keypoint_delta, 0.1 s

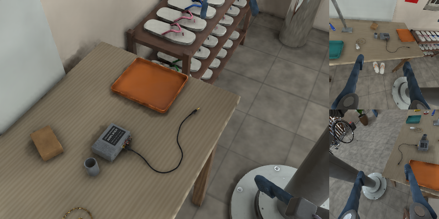R 175 514 745, 4 63 -77, -100 9 2, 124. L 124 529 198, -54 61 57, 71 -2 70, 124. Camera 764, 0 78 62, 100 0 0

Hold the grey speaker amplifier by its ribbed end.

R474516473489503494489501509 L483523526499495503497494505
